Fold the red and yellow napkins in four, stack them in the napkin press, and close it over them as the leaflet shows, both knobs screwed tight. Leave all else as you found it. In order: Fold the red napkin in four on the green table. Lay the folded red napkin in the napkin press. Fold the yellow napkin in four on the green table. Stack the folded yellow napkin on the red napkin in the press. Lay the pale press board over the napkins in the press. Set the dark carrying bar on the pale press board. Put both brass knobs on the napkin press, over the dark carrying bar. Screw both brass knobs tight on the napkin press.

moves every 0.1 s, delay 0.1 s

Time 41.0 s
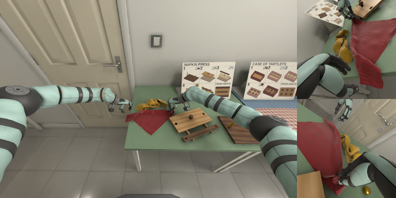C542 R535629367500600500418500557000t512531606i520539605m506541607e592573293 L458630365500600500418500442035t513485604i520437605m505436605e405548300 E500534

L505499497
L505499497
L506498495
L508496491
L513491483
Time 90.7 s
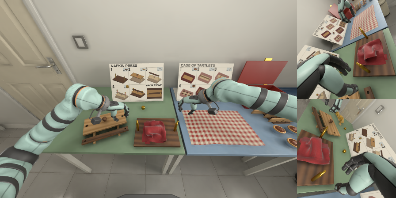C542 R547598335500600500427499569032t512517604i520562606m505562605e619549271 L456598328501600501427501431032t512483604i520438606m505438606e387591275 E500534

R528489489499521500500 L441488508499478501500
R528489489499521500500 L442489507500479501500
R518492492500514499500 L461492505500486500500
R507496497 L485496501
L498498501500499501500
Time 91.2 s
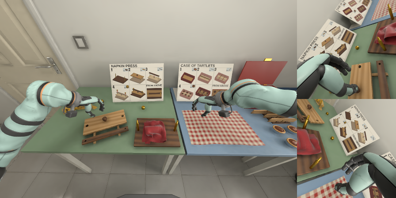C542 R558594332500600500450500587032t512517604i520562606m505562605e624543261 L432594331501600500450501413032t512483604i520438606m505438606e377587265 E500534

R500499500
hold
L502499498500501500500
L506499497500503499500
L512500496500507497500e502502503
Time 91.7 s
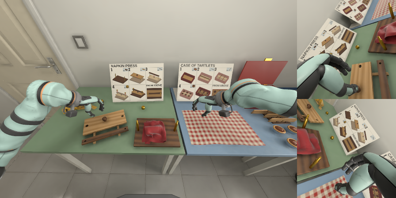C542 R558594331500600500450500586032t512517604i520562606m505562605e623543261 L433594331500600500449500414032t512483604i520438606m505438606e377587265 E500534

L519501495501511495500e502501503
L527501494501514493500e504501505
L534499491500517491500e506502507
L540498487500520488500e507503507
L545496484501522485500e508503508
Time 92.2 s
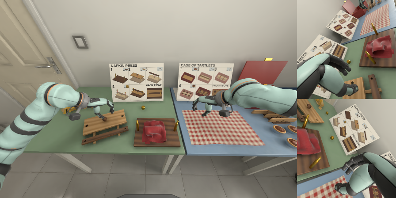C542 R558594331500600500450500586032t512517604i520562606m505562605e623543261 L450595327515599498427510433032t512483604i520438606m505438606e379588268 E500534

L549492480501523482500e508503509
L552486476500523478500e509503511
L553480474499522474500e510502512
L552472474497520471500e512501513
L549464475496516469500e513498515
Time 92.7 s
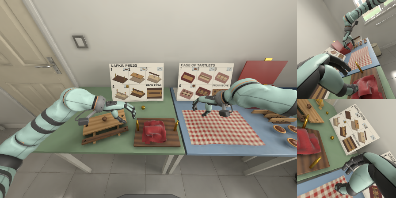C542 R558594331500600500450500586032t512517604i520562606m505562605e623543261 L480586314551584484417544466032t512483604i520438606m505438606e384588274 E500534

L546456478495512468500e513495517
L542451483492508469500e514491520
L538447489490503471500e514486522
L534448496488498475500e515482523
L532453503485493481500e516477523
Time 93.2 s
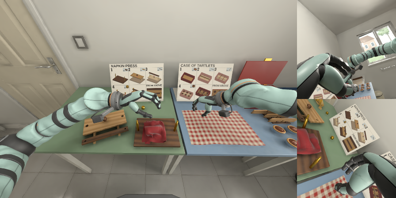C542 R558594331500600500450500586032t512517604i520562606m505562605e623543261 L502561306582547468444576466032t512483604i520438606m505438606e390583283 E500534

L530462510483489487500e516473522
L529475515483486493500
L527490519482483501500e516469519
L523504520482481509500e515465516
L518518520484480516500e514465513
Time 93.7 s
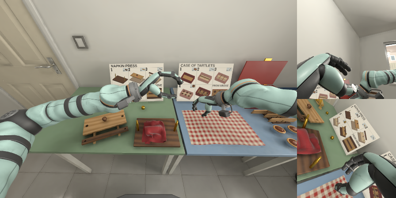C542 R558594331500600500450500586032t512517604i520562606m505562605e623543261 L519549316594529481467562429032t512483604i520438606m505438606e399563297 E500534

L511529518486480521500e515465511
L503537514487481526500e514464509
L494541510489482530500e513463506
L485541506492484532500e514466504
L477537502494487533500e513468502
